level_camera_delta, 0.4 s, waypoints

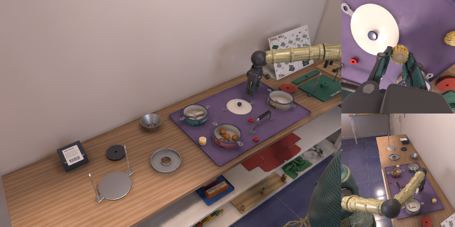R 483 993 1376, 0 100 0, 69 0 72, 39. Base. Camera 1087, -2 65 76, 100 3 0

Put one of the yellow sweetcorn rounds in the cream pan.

R667495501500513499498 B500500500
